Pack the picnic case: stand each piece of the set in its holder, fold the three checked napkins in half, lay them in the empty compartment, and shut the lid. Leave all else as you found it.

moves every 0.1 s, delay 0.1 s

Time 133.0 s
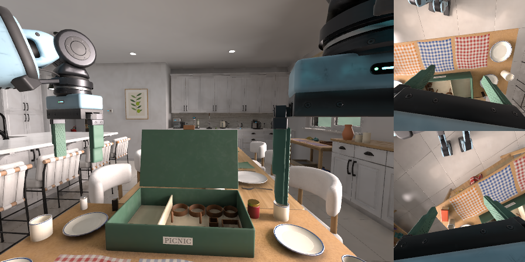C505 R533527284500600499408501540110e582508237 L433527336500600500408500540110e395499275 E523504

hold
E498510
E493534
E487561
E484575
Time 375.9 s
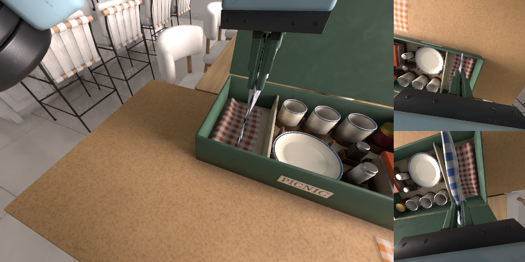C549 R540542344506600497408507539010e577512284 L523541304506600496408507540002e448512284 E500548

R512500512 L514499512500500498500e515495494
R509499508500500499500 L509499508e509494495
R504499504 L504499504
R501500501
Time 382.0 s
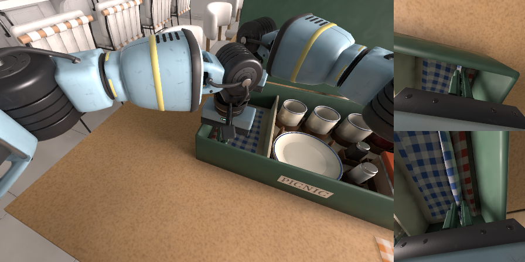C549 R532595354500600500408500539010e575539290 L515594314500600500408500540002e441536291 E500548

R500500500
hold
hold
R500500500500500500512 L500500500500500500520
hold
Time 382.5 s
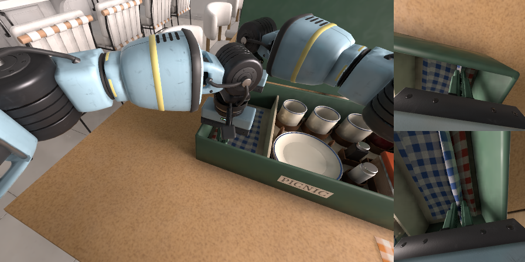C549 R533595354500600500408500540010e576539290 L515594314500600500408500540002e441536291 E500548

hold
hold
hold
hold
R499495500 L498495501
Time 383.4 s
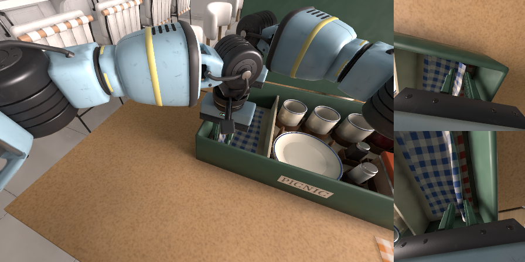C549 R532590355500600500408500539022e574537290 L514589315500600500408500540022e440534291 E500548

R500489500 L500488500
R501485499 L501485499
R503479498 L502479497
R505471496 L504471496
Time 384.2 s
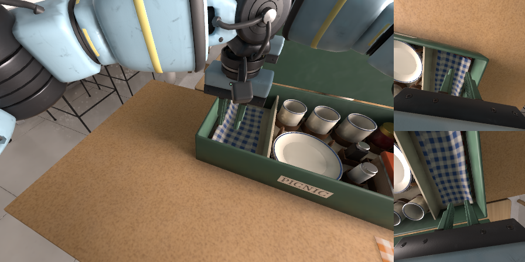C549 R534571351500600500408499540030e577528288 L516570311500600500408500540030e442524289 E500548

R498491468500500500506 L498491469499500500506
R497496463 L497496464
R496498462500500500506 L496498462500500500506e491491498
R495499461499500500500e520495491 L496499462
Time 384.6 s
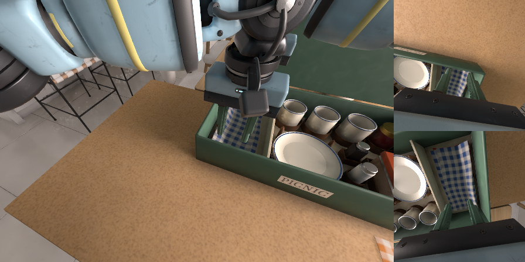C549 R533567337500600501408500540042e587526285 L515566296500600500408500540042e439521289 E500548

R496499461499500500505 L496499462499500501505
R496499464 L497499464
R497500469 L497499469500500500500
R497500477 L497499477
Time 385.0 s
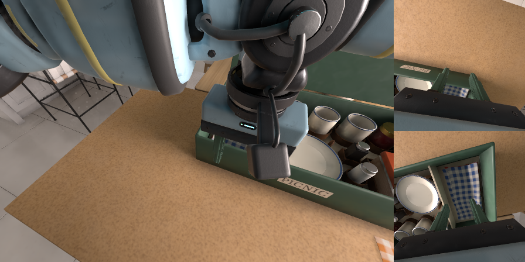C549 R531566321500600501408500540048e596524281 L514565280500600500408500540048e437518288 E500548

R498500484 L498500485
R499500492 L499500492
R500500498499500500503 L500500497499500500503
L500500500
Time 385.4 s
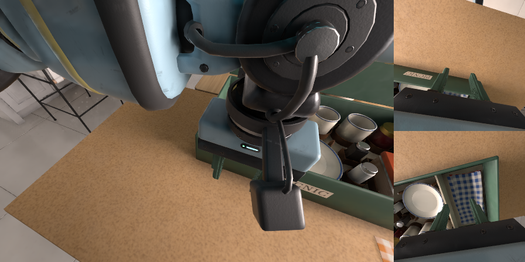C549 R530566315500600500408500540049e598524280 L513565274500600500408500540050e437517287 E500548

hold
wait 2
B499499500
B496496500
B492493500
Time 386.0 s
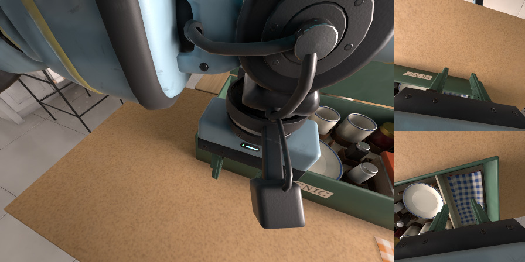C549 R531566315500600500408500540051e598524280 L513565274500600500408500539051e437517287 E500548

B489489500
B485485500
B481481500
B478478499
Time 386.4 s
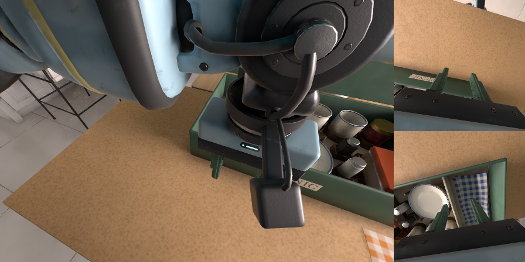C549 R531566315500600500408500540051e599524279 L513565274500600500408500539051e437517287 E500548

B476474499
B473472500
B470469500
B469468499
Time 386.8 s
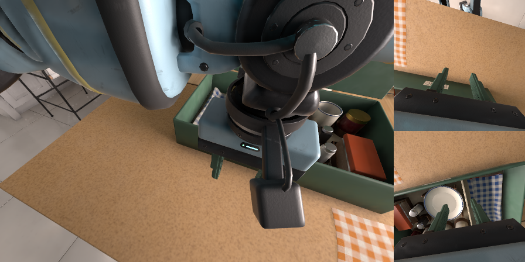C549 R531566315500600500408500540051e598524279 L513565274500600500408500539051e437517287 E500548

B467466499
B465464500
B464463500
B463463499
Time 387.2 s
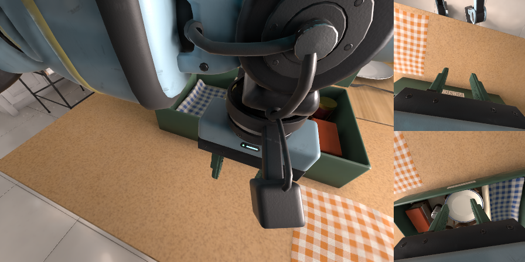C549 R531566315500600500408500540051e598524280 L513565274500600500408500539051e437517287 E500548

B463463499
B463463500
B464463500
B465464499
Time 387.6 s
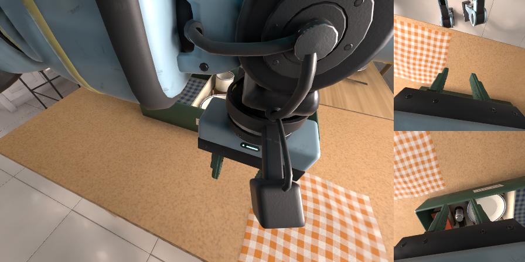C549 R530566315500600500408500540051e598524280 L513565274500600500408500539051e436517288 E500548

B467466499
B469468500
B470470500
B473472499
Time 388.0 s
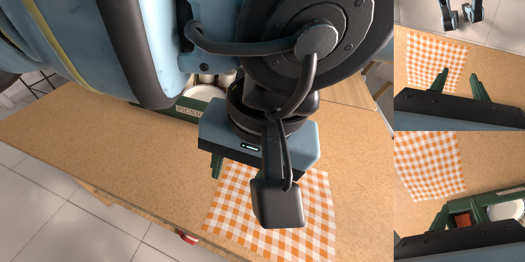C549 R530566315500600500408500540051e598524280 L513565274500600500408500539051e436517287 E500548

B475474499
B478478500
B482481500
B485485500
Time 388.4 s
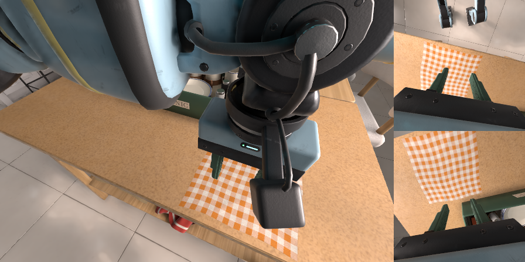C549 R530566315500600500408500539051e598524280 L513565274500600500408500539051e436517288 E500548

B489489500
B492492500
hold
hold
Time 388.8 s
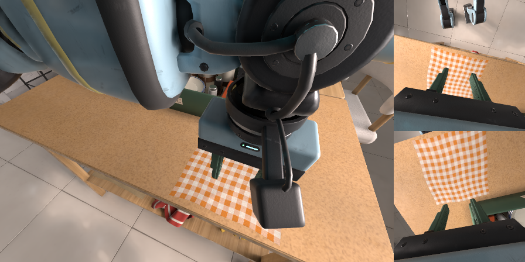C549 R530566315500600500408500539051e598524280 L513565274500600500408500539051e436517288 E500548

hold
hold
hold
hold
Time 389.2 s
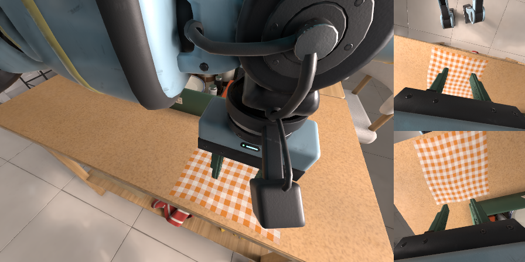C549 R531566315500600500408500540051e598524280 L513565274500600500408500539051e437517287 E500548

hold
R500501500 L500501500
R500508501 L500508501
R501516502 L500516502
R501524503 L500524504
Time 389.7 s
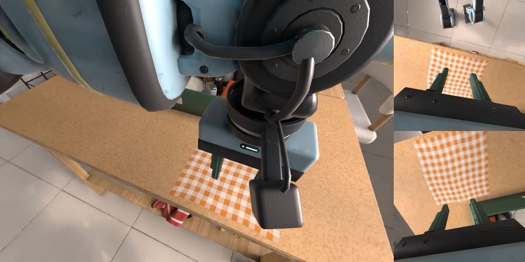C549 R530567315500600500408500540051e598525280 L513566275500600500408500539051e436518288 E500548

R501529504500499500500 L500529504
R501532504 L499531505500499500500
R501532504 L499532505
R501532504 L499532504
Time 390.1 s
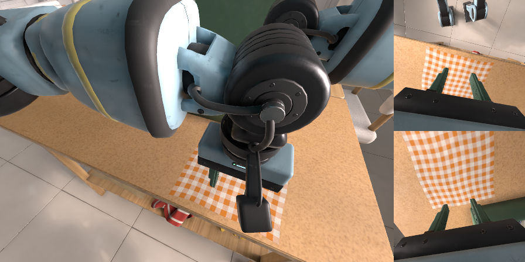C549 R531579316500600500408500539051e599531281 L513578276500600500408500539051e436524290 E500548

R501531503 L500531503e502512502
R500529502e501510501 L500529501e500511501
R500525501 L500525500
R500519500 L500519500
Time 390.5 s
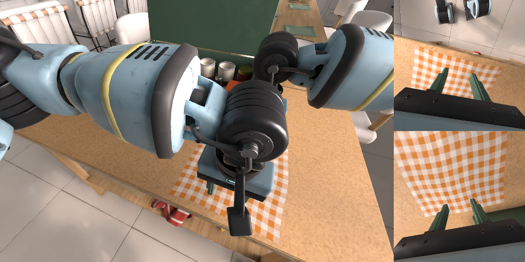C549 R531593317500600500408500539051e600537281 L513592278500600500408500539051e436531291 E500548

R500513500 L500513500
R500506500 L500506500
R500502500
hold
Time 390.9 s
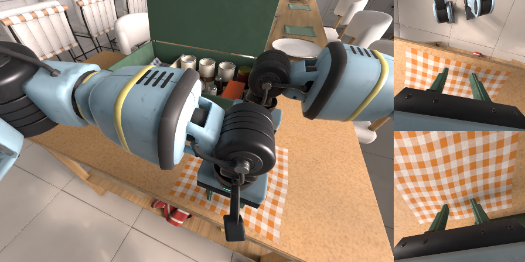C549 R531599318500600500408500539051e600540282 L513598278500600500408500539051e437535291 E500548

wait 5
L500501500
R499502500 L500502500
R499503500 L500503500
R500504500 L500503500
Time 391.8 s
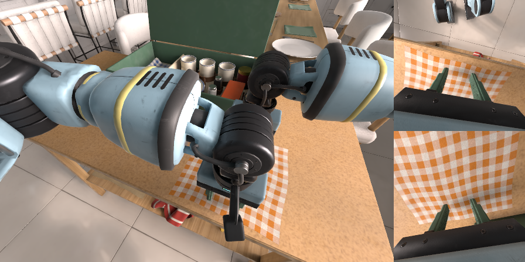C549 R531600318500600500408500539051e600540282 L513599278500600500408500539051e436535291 E500548

R501503501 L500503500
R500503500 L500503500
R500503500 L500503500
R500503500 L500502500
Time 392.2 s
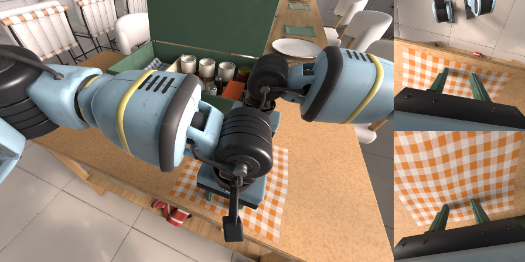C549 R531601318500600500408500539051e599541282 L513600278500600500408500539051e436536291 E500548

R500503500 L500502500
R500504500 L500503500500500500497
R500504500500500500495 L500504500500500500494
hold
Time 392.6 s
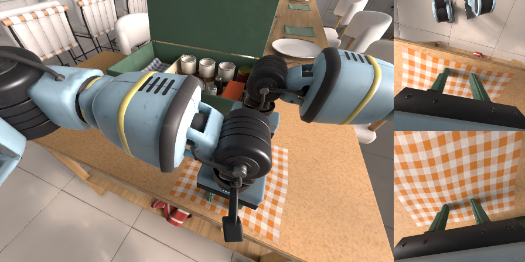C548 R531602318500600500408500539051e599542282 L513601278500600500408500539046e437536292 E500548

R500504500500500500494
L500503500
R500503500500500501494 L500503500500500500495
R500503500
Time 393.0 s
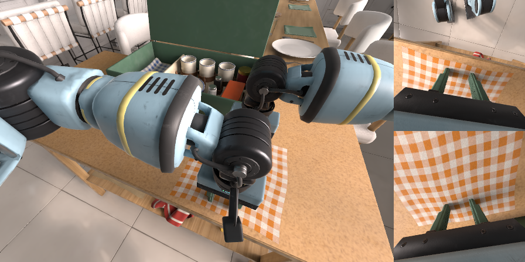C548 R531602318501600500408501539042e599542282 L513601278500600500408500539042e437536292 E500548

hold
hold
R499503501500500500496 L499502500500500500494
hold
L500503500
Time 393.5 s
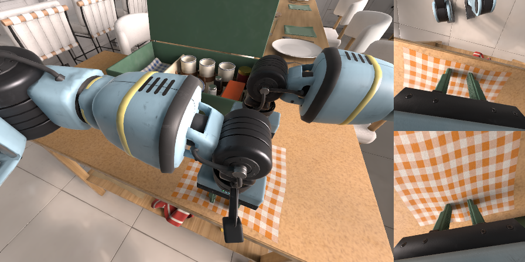C549 R531602318501600500408501539038e599542282 L513601278500600500408500539037e436536292 E500548

hold
R500503500500500500495 L500503500500500501496
hold
L499503501
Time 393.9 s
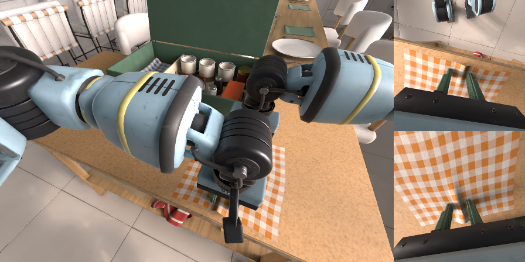C549 R531602318501600500408501539033e599542282 L513601278500600500408500539034e437536292 E500548

R500504500
R500504500500500501495 L499503501500500500495
hold
hold
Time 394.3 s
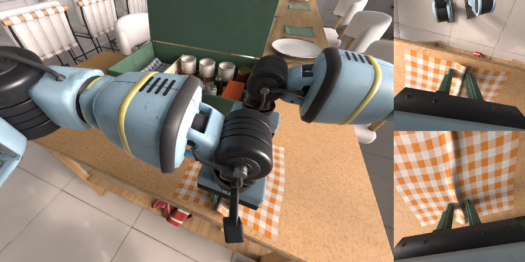C548 R531602318500600500408500539028e599542282 L513601278501600500408500539029e437536292 E500548

R499503501
R499503501500500500496 L499503501500500501495
hold
hold
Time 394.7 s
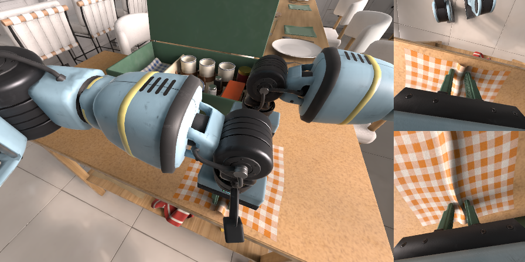C548 R531602318501600500408501539025e599542282 L513601278500600500408500539025e437536292 E500548

hold
R500504500500500500494 L499503501500500500495
hold
hold
R499503500
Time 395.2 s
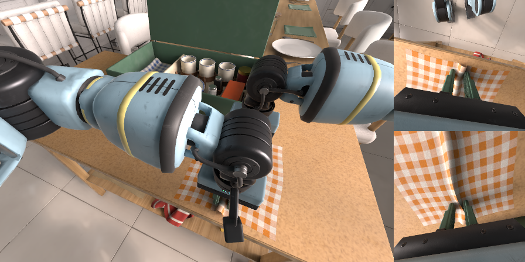C548 R531602318501600500408501539020e599542282 L513601278501600500408500539021e437536292 E500548

R499503500500500501495 L499503500500500501495
hold
hold
R500504500
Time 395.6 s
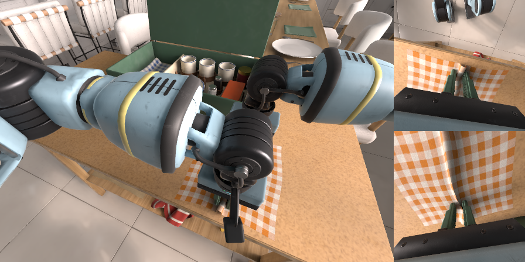C549 R531602318500600500408500539016e599542282 L513601278500600500408500539016e437536292 E500548

R500504500500500500496 L499503500500500500495
hold
R499503501
hold
R499503500500500500496 L499504501500500501496
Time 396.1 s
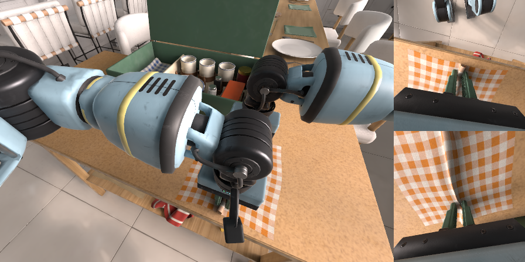C548 R531602318500600500408500539013e599542282 L513601278501600500408500539013e437536292 E500548

hold
L499503501
hold
R499504500500500501497 L499503501500500500496
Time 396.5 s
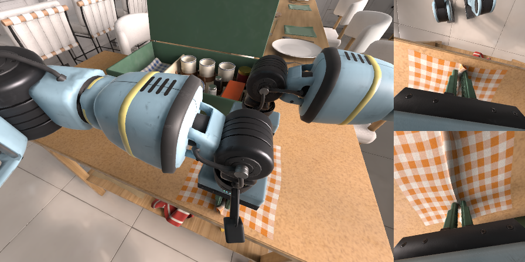C549 R531602318501600500408501539009e599542282 L513601278500600500408500539011e437536292 E500548

hold
R500503500
hold
R500504500
hold
hold
hold
R500503500
hold
R500504500
hold
hold
hold
R500503500
hold
R500504500
hold
hold
hold
hold
R500503500
hold
R500504500
hold
hold
hold
R500503500
hold
R500504500
hold
hold
hold
R500503500
hold
R500504500
hold
hold
hold
R500503500
hold
R500504500
hold
hold
hold
hold
R500503500
hold
hold
R500504500
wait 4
R500503500
hold
hold
hold
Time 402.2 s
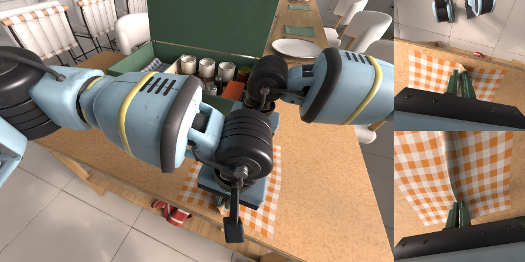C549 R531602318500600500408500539004e600542282 L513601278500600500408500539010e437536292 E500548

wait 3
R500502500 L498502501
R500499500 L498499501
R500496500 L499496500
R500492500500500500495 L500492500
R500489500 L500489500
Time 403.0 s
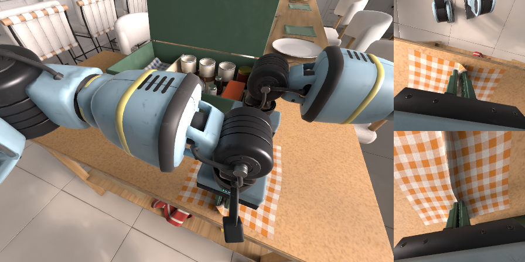C549 R531601317500600500408500539003e600541281 L513599278500600500408500539010e437535291 E500548

R500487500 L500487500
R500487500 L500487500
R500488500 L500488500
R500491500 L500491500
